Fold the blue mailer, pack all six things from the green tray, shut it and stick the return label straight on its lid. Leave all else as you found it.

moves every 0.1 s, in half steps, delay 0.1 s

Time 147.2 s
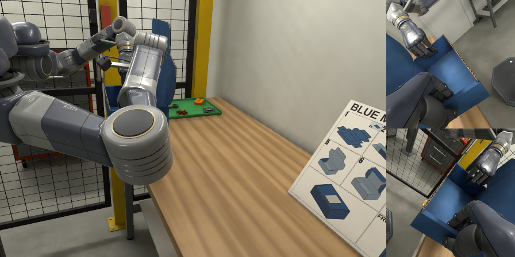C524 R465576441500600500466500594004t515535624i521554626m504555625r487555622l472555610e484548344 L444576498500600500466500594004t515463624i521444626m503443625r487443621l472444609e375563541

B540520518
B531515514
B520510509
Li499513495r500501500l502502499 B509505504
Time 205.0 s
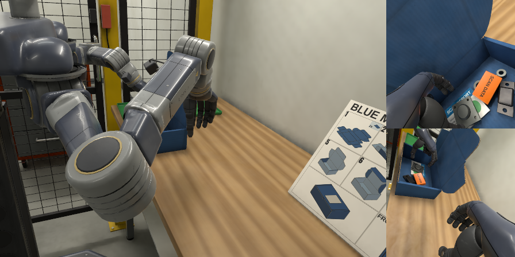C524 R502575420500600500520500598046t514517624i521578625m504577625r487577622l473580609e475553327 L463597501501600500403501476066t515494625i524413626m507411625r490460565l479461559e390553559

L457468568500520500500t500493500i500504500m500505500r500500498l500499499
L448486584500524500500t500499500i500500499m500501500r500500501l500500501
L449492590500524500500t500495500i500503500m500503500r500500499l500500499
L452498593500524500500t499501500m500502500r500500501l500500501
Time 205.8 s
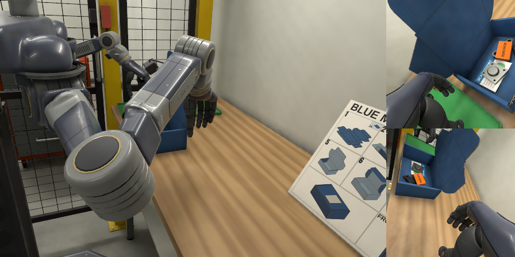C524 R502575420500600501520500598046t514517624i521578625m504577625r487577622l473580609e475553327 L446589535501600499400501505054t515486625i524418626m507417625r490460566l479461560e347564544

L528518558502524499500t500497500e537502524
L564522538502524499500t500492499i500504499m500504499r500500498l500499498
L588526522501524502500t500500499i500501500m500501500r500500501l500499500
L596528515503524501500t500496499i500504499m500503499r499500500l501500500
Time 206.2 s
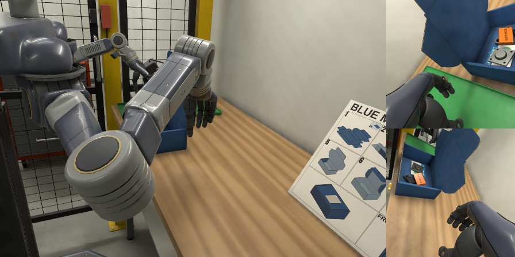C524 R502575421500600500520500598046t514517624i521578625m504577625r487577622l473580609e475553327 L452593549501600499403501523048t515483624i524421626m506421625r490460565l478461559e355566549

L597528514502522499500t500499500i500503500m500503500r500500501e600496533
L597528514501522497500i500501500m500501500e601498524
L599526514501522497500t500494500i500503500m500503500r500500498l500500499e606502515
L599528512502522499500t500502500i500501500m500501500r500500501l500500501e610498508
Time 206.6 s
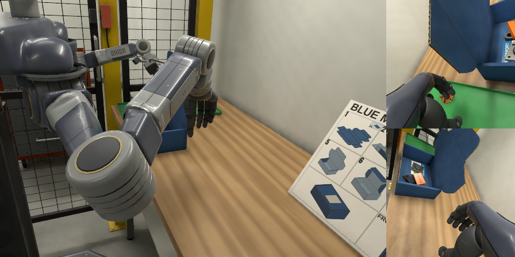C524 R502575421500600500520500598046t514517624i521578625m504577625r487577622l473580609e475553327 L474599553500600499409500540041t515480624i524424625m506424625r490460566l479461559e377566556

L592526512502522499500t500497500i500503500m500503500r499500500l500499500e607494500
L556514507501514497500t500501500i500502500r500500501l500500501
L518504502t500497500i500501500m500501500
Lt500492499i500504500m500504500r500499498l500500498
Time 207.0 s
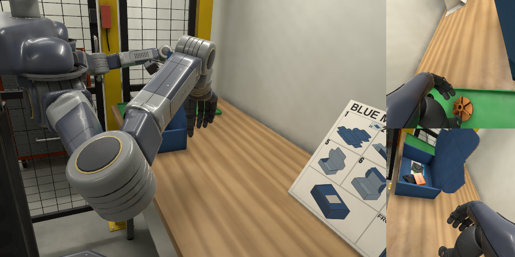C524 R503575421500600500520500598046t514517624i521578625m504577625r487577622l473580609e475553327 L492605555500600499416500554037t515478624i524426625m506426625r490460566l479461559e398566557

Lt500499500i500501500m500501500r500499500l501500500
L497498499t500495499i500504499m500504499r500500499l500500499
Lt500505501i500499500m500499500r500500501l500500501
hold
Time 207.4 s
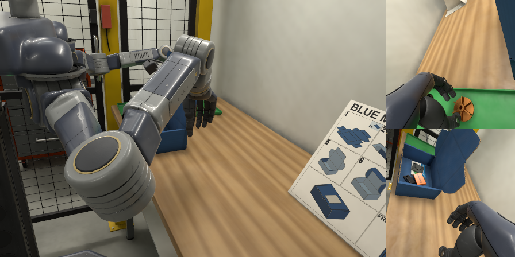C524 R502575421500600500520500598046t514517624i521578625m504577625r487577622l473580609e475553327 L492605556501600500415501553031t515475624i524429625m506429625r490459565l479461559e397566557

L500498500r500500501
hold
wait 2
Lt500501500i500498501m500501500
Lt500508501i499490502m499509496
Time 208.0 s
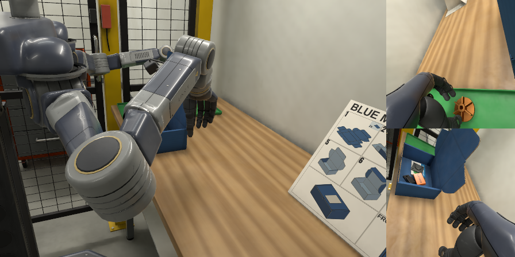C524 R502575421500600500520500598046t514517624i521578625m504577625r487577622l473580609e475553327 L493605556501600500415501553036t515478624i524428625m506428625r490460566l478461559e398566557

Lt500518502i497480502m499521480
Lt500527500i493473499m499527461
Lt501523498i495478497m500519456
Lt500517496i495487496m501507471
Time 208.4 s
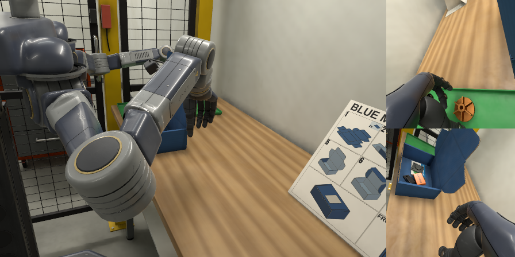C524 R502575421500600500520500598046t514517624i521578625m504577625r487577622l473580609e475553327 L493605556501600500415501553057t515500626i519403627m505454595r490460566l478461559e398566557

Lt500509498
Lm501500497
hold
Lm500500499
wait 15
L497502499t500495502i499500500
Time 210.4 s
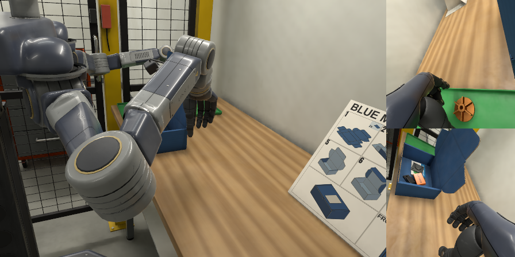C524 R502575421500600500520500598046t514517624i521578625m504577625r487577622l473580609e475553327 L493605556501600500415501553070t515513623i516399625m506456575r490460566l478461559e398566557

L497506499t500490502i499503500
L499510498i499503500
L499510498i500504500
L499508498t500493500i500504500
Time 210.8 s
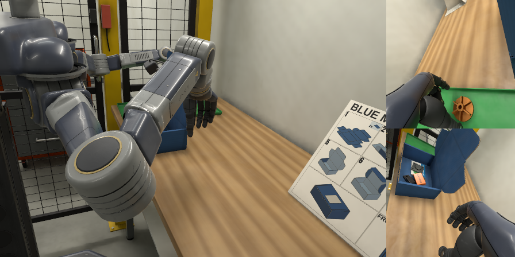C524 R502575421500600500520500598046t514517624i521578625m504577625r487577622l473580609e475553327 L493607556500600500415501553060t515504625i515402626m506456575r490460566l478461559e398567556

L497508499t500493500i500508499
L497508499i500508496
L499508498t500498497
L499508498t500495493i500505493
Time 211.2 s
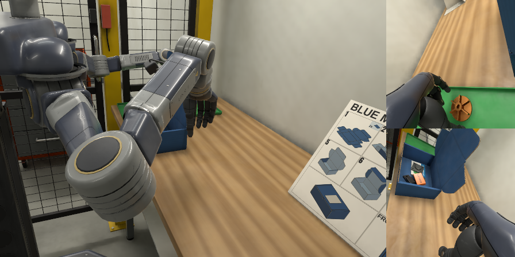C524 R502575421500600500520500598046t514517624i521578625m504577625r487577622l473580609e475553327 L493609556501600500415501553047t515496625i515412623m506456575r490460566l478461559e397568556

L499508498t500490485i500508487
L497508499t500489484i501509487
L497510499t501489488
L497510499t501496495i501503497
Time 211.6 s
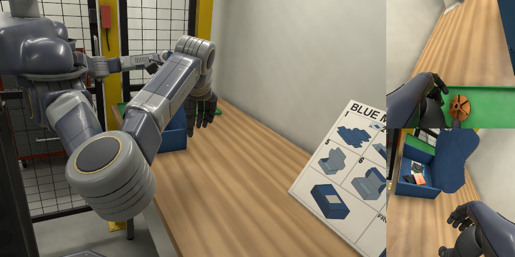C524 R502575421500600500520500598046t514517624i521578625m504577625r487577622l473580609e475553327 L493611555500600500415501553031t516485610i516422609m506456575r490460566l478461559e398569556

L499514498t500498498i500503499
L499524498t500497499i500505499
L499532498t500498499i500503499m500500499
L498522501t500498500i500502500m500500499
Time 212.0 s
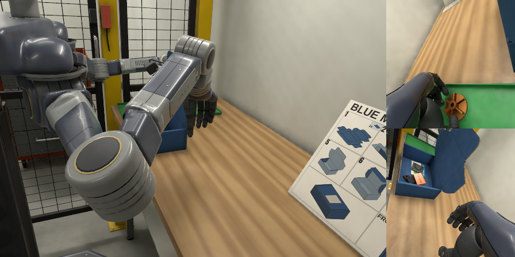C524 R502575421500600500520500598046t514517624i521578625m504577625r487577622l473580609e475553327 L493615555500600500415501553024t516480606i516426608m506456575r490460566l478461559e397571555

L497506499i500502500e503496501
Lt500497500i500505499m500500498r500500498l501500498
Lt501495500i501504500m500500501r500501500l501500500
Lt501489500i501510501m500500501r500500501
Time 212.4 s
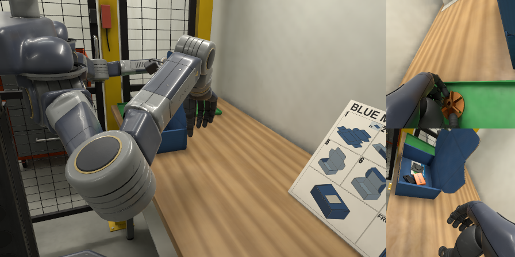C524 R502575421500600500520500598046t514517624i521578625m504577625r487577622l473580609e475553327 L493617555500600500415501553020t516478606i517430607m506456573r490460565l479461558e397572555

Lt501495500i500500501r500500501l500500501
Lt500499499i500502499m500500499r500499499
Lt501500500i500504500m500500501r499500500
Li500505500m500500501r500500501
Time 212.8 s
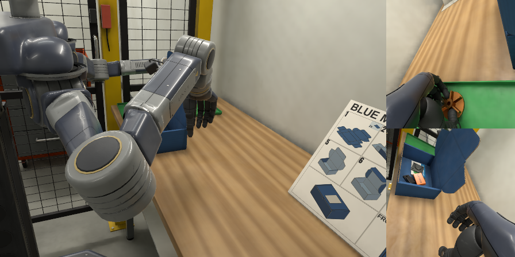C524 R502575421500600500520500598046t514517624i521578625m504577625r487577622l473580609e475553327 L493617555500600500415501553012t517472606i517433607m506456574r490459565l479461559e397572555

Lt500497500i500505500m500500501r500500501
Lt500496500i500501500
Lt500498499i501502499m500500499r500500499
Lt501497498i501505498m500500497r500500497l500500498
Lt501496498i501506497l501500497
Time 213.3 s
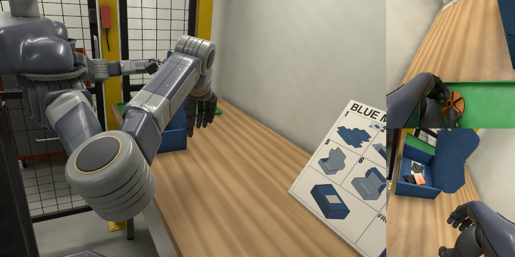C524 R502575421500600500520500598046t514517624i521578625m504577625r487577622l473580609e475553327 L493617555500600500415501553008t517470607i518437608m506457574r490460566l479461559e397572555

L499486498m500500497r500500497
L497470499t500494498i501507497m500500497r500500497l501499497
L498444501m500500497r500500497
L498428501m500500497r500500497l500500498
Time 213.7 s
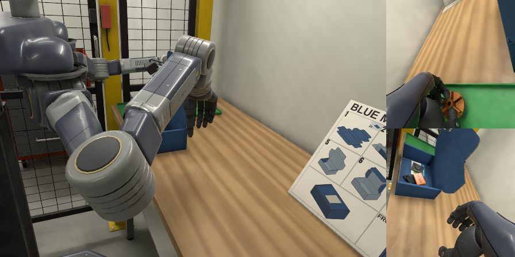C524 R502575421500600500520500598046t514517624i521578625m504577625r487577622l473580609e475553327 L493613555500600500415501553007t518470607i518438608m506456570r490460562l479460556e397571555

L499448498t501493497m500500497r500500497l500500498
Li502508496m500500497l500500498
Lt501492496i502509496m500500497r500499497l500499498
L497498499m500500497l500499498
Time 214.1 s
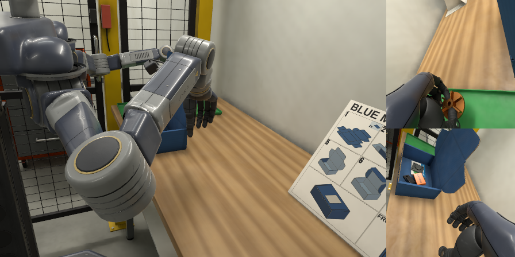C524 R502575421500600500520500598046t514517624i521578625m504577625r487577622l473580609e475553327 L493605555501600500415501553007t518469607i518438608m506456566r490460559l479460553e398567556

L490496497
L454484492500494500500m500499498r500499499l500499499e453496505
L413472486500488500500e412496505
L394466485500486500500e394500497
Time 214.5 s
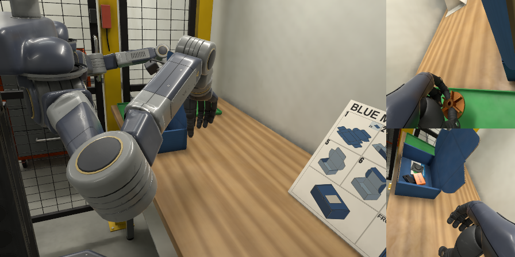C524 R503575421499600500520500598046t514517624i521578625m504577625r487577622l473580609e475553327 L484602554500600500413500550007t518469607i519438608m506456563r490458557l478458551e387566557

L391468483500486500500t501492496r499499499e397502488
L393468483498486501500e399500481
L395468482498486501500e402500473
L399468481499486503500e406500467
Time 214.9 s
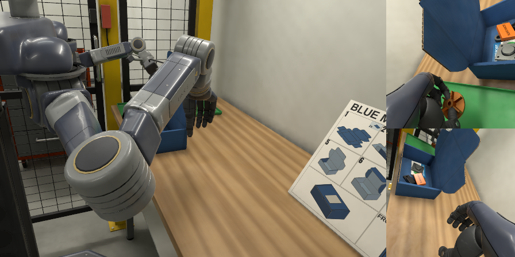C524 R502575421500600500520500598046t514517624i521578625m504577625r487577622l473580609e475553327 L463596551501600500409501541007t518469607i519438608m506455563r490458556l478458551e370566554

L405470476499488503500e416500464
L429474460500488500500e436498466
L460480440500486500500e459494477
L497484420498486501500e488488496
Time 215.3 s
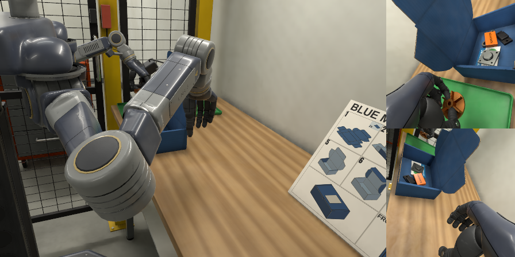C524 R502575421500600500520500598046t514517624i521578625m504577625r487577622l473580609e475553327 L446590544501600500405501532007t518469607i519438608m506455563r490458556l478458551e351567547

L523490403498486501500e518480514
L538494398499486503500e542472531
L543498398500486500500e557466538
L546500401499486498500e576462542
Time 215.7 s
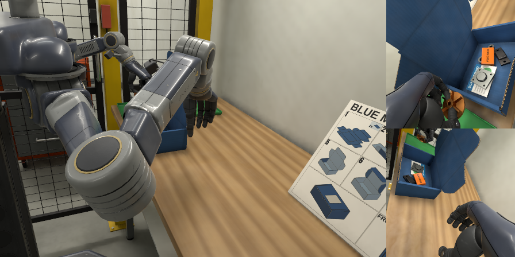C524 R502575421500600500520500598046t514517624i521578625m504577625r487577622l473580609e475553327 L451589523500600500402500521007t518469607i519438608m506455563r490458556l478458551e354563549

L548506407499486498500e601464541
L546520418500488500500e607474534
L537538435497490499500e592494517
L518566463497494499500e546524502
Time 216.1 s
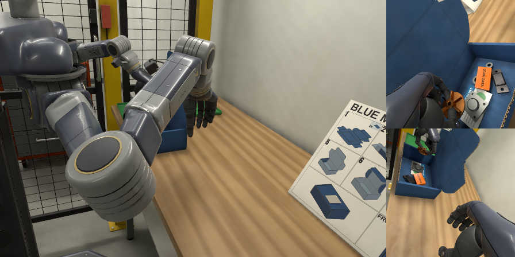C524 R503575421500600500520500598046t514517624i521578625m504577625r487577622l473580609e475553327 L462592504500600500401500512007t518469607i519438608m506455563r490458556l478458551e374555557

L503586486e506552493
L497574499e490548491
L496552501t501494498i500507497
L496528501t500498499i500503499
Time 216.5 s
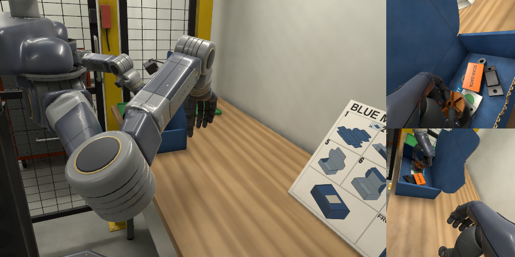C524 R502575421500600500520500598046t514517624i521578625m504577625r487577622l473580609e475553327 L463608501500600499401500511007t518469607i519438608m506455563r490458556l478458551e379562557

L498512501t500501500i500499500
Lt500503500i501498500
Lt500504500i500496500
Lt500505501i500495500
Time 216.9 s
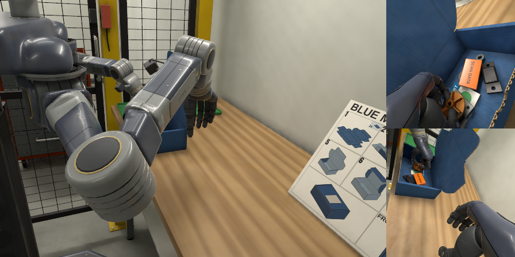C524 R502575420500600500520500598046t514517624i521578625m504577625r487577622l473580609e475553327 L463611501500600499401500511010t517471607i518437609m506455563r490458556l478458551e378565556

Lt499507501i499492499m500501505r500500503l501502502
Lt500504499i499495499m500502507r500501504l501503503
Lt500502499m500502508r500500505l500502506
L497492499m500500506r500500504l500500504
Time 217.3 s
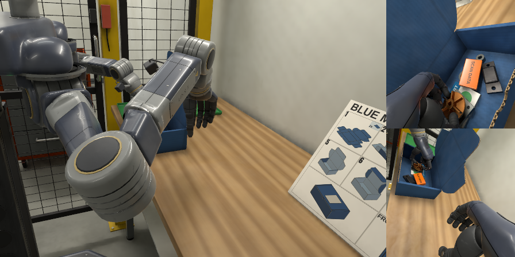C524 R502575421500600500520500598046t514517624i521578625m504577625r487577622l473580609e475553327 L463611501500600499401500511019t517477607i518430608m506457568r490458559l479461553e378565556

L498454501m500499504r500500504l500500503
L498414501r500500502l501500502
L499396498r500500502e521432511
L499400496m500500501l501500502
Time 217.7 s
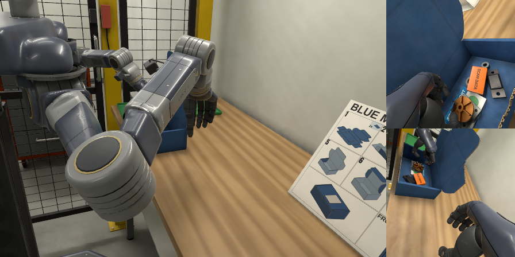C524 R502575421500600500520500598046t514517624i521578625m504577625r487577622l473580609e475553327 L463598502500600499401500510019t517477607i517430608m506456573r490458563l479461558e379560558

L497438499
L497480499500500500500r500501501l500500501
hold
Lr500501501
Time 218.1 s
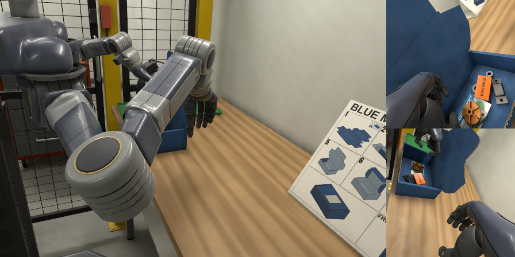C524 R502575420500600500520500598046t514517624i521578625m504577625r487577622l473580609e475553327 L463587501500600500401500511019t517477607i517430608m506457574r490459565l479461559e381551559

Lr500501501
hold
B496500502
B486501507
B471501514
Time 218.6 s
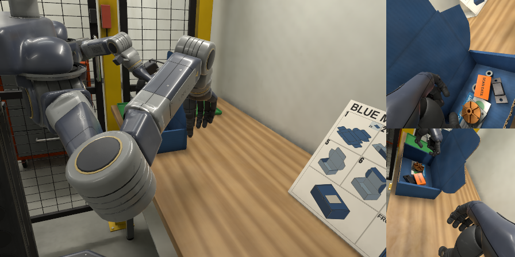C524 R502575421499600500519500598046t514517624i521578625m504577625r487577622l473580609e475553327 L462588501500600499401500510019t517477607i517430608m506457574r490460566l479461559e381551558

B457501521
B447501526
R492496497499500498500 B443501528
B445501527
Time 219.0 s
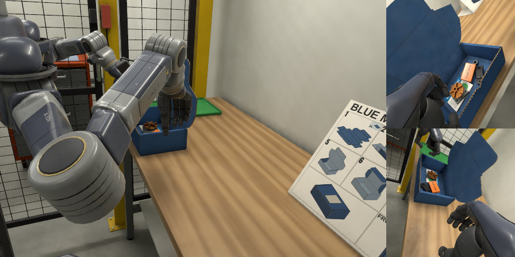C524 R483575420500600500513500599046t514517624i521578625m504577625r487577622l473580609e464553325 L438587498500600500400500503019t517477607i517430608m506457574r490460566l479461559e357551551

B451501524
B461501519
B475501513
B490501506
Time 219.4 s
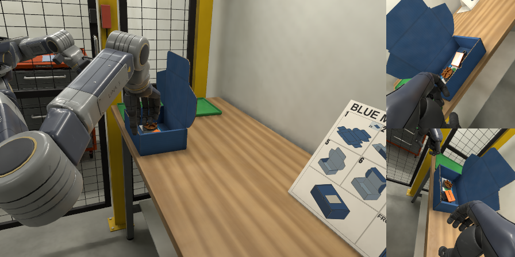C524 R465575419500600500506500600046t514517624i521578625m504577625r487577622l473580609e453553323 L415587493501600500400501497019t517477607i517430608m506457574r490460566l479461559e329551540

hold
hold
hold
hold
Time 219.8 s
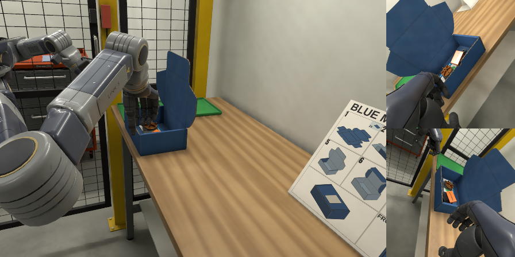C524 R465575420500600500505500600046t514517624i521578625m504577625r487577622l473580609e451553323 L415588494500600499400500496019t517477607i517430608m506457574r490460566l479461559e325551539

hold
hold
hold
hold
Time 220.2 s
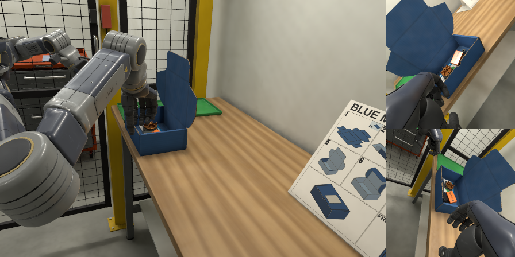C524 R464575419500600500505500600046t514517624i521578625m504577625r487577622l473580609e451553323 L414588493500600500400500496019t517477607i517430608m506457574r490460566l479461559e325551539

hold
hold
Le513538499
Le526580496
